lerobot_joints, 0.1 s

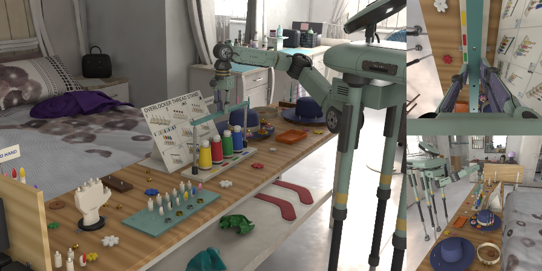R joints 21 113 -79 90 -66 100 -33, 674 244 252, -1 0 -100, 95 30 -1, 23. Torso joints 616. Base. Camera -815 1465 786, 76 -57 -32, -60 -80 0
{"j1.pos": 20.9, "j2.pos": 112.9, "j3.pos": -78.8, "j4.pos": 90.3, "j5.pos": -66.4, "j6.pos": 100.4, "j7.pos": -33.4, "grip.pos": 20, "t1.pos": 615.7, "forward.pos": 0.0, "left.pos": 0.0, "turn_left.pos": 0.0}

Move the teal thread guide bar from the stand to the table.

{"j1.pos": 21.3, "j2.pos": 114.2, "j3.pos": -77.3, "j4.pos": 90.3, "j5.pos": -65.0, "j6.pos": 101.6, "j7.pos": -33.1, "grip.pos": 14, "t1.pos": 615.8, "forward.pos": 0.0, "left.pos": 0.0, "turn_left.pos": 0.0}
